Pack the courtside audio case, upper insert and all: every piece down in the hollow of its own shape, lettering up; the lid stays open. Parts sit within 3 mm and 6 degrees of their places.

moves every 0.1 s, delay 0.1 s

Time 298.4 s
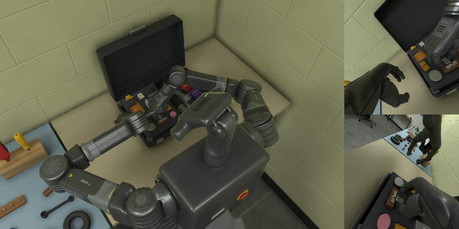C555 R481796452500600500416500446012t513532624i523560625m506561625r490543556l478541551e575759457 L453780424500600500559500419038t515480624i524427625m507427625r490460565l479461560e405737355

R501498499
hold
hold
Rt503517494
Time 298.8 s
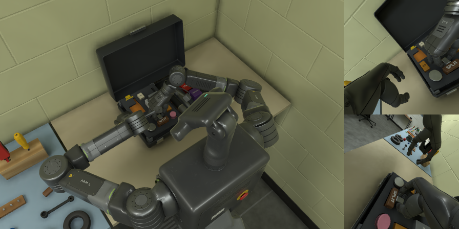C555 R481796452501600500416500445012t513533624i523560625m506561625r490543556l478541551e575759457 L453780424500600500559500419038t515480624i524427625m507427625r490460565l479461560e405737355

hold
hold
hold
R501500498500502500500
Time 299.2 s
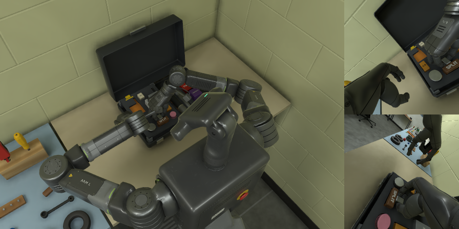C555 R482796452500600500416500445013t514532624i523560625m506561625r490543556l478541551e575759457 L453780424500600500559500419038t515480624i524427625m507427625r490460565l479461560e405737355

R501500498500504500500
R501500498
R501500498
hold
